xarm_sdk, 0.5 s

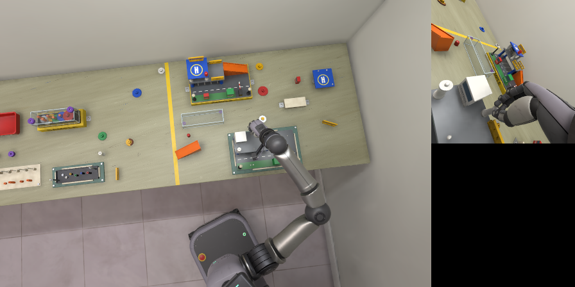R 532 -369 132, 3 -1 -100, 100 4 3, 2, tips 13 32 104, 19 47 105, 5 45 103, -8 34 56. Base. Camera 385 -119 1319, 15 -7 -99, -46 -89 0
arm.set_servo_cartesian([531.6, -369.4, 132.4, 178.5, 0.6, 92.2])
arm.set_gripper_position(22)
arm.move_thumb(12.8, 31.6, 104.1)
arm.move_index(19.5, 47.5, 105.4)
arm.move_middle(5.3, 45.1, 103.1)
arm.move_ring(-8.3, 33.8, 55.5)
base.move(0.0, 0.0, 0.0)

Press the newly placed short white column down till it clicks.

arm.set_servo_cartesian([530.9, -369.8, 132.2, 179.8, 0.2, 92.1])
arm.set_gripper_position(347)
arm.move_thumb(12.3, 18.3, 104.7)
arm.move_index(19.4, 59.5, 104.9)
arm.move_middle(5.2, 67.8, 108.1)
arm.move_ring(-8.3, 33.9, 56.3)
base.move(0.1, 0.2, 0.0)
